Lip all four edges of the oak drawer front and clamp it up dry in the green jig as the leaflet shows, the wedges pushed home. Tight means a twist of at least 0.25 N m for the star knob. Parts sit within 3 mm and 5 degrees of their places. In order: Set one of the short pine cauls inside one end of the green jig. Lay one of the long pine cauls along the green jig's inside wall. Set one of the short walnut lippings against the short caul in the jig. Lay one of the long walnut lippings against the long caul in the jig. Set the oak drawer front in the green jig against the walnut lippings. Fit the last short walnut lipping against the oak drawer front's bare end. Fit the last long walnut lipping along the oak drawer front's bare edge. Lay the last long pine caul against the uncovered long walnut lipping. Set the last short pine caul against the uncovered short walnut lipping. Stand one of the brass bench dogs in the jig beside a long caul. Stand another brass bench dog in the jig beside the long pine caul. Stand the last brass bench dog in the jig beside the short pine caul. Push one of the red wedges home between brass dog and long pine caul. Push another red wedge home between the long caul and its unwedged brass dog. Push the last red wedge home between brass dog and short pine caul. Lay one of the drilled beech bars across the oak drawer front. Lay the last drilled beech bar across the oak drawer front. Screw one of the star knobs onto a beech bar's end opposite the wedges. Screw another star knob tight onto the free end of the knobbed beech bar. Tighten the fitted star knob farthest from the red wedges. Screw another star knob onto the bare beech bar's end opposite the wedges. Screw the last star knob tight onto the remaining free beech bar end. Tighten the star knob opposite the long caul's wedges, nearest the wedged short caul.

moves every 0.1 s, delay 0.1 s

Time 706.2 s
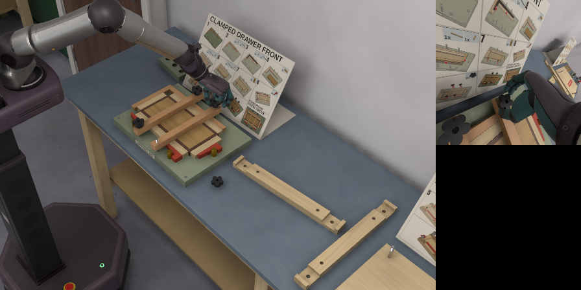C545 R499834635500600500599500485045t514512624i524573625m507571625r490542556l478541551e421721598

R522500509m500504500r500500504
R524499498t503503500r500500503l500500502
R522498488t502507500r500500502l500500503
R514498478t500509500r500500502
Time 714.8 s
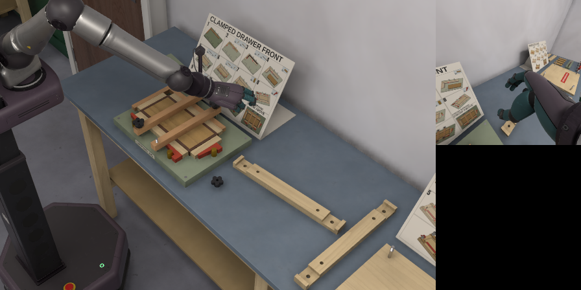C545 R515791587531584545594479473055t516512625i524582625m507582625r490540566l479539560e401705575

R477536492469457502500
R473535488472460504500e512515499
R473532484476464505500
R474528482480470506500
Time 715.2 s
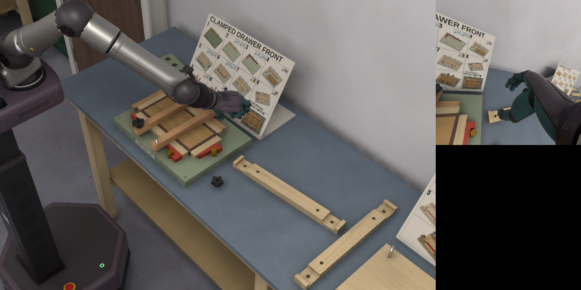C545 R508804584512597522593481532055t516512625i524582625m507582625r490540566l479539560e406710575

R477523483484476506500
R482516487488482505500
R487510492493489504500
hold
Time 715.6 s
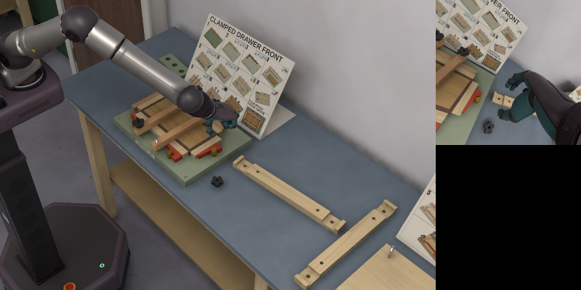C545 R500813577502600503578497562055t516512625i524582625m507582625r490540566l479539560e408714575

R496501498499498501500
hold
hold
hold
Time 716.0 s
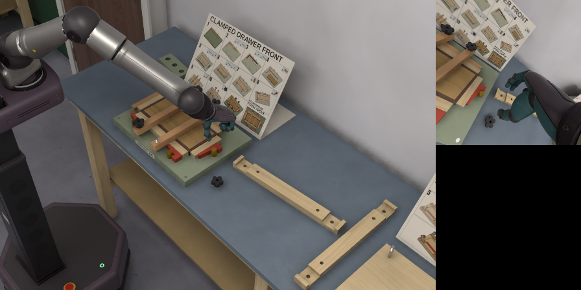C545 R498814576500600500575500566055t516512625i524582625m507582625r490540566l479539560e409714575

R499510495500498499500t500503500i500499500m500499500
R499522489500496499500t500507499i499496500m500496499r500500499l500500499
R498538481500492500500t500503500i500498500m500498500r500499500l500500499
R498548476500490500500t499498500i500500501m500500501r500500501l500500501
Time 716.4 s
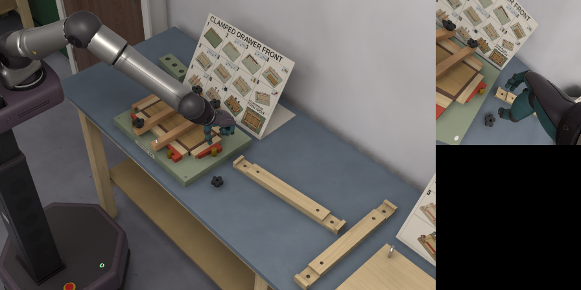C545 R499819573500600500573500568048t516516624i524579625m507579625r490540565l479539559e410717574

R498554474500489500500i500501500m500501500r500500501l500500501
R498554474500489499500m500501500
R498546478500491499500t500499500
R498535483500493499500
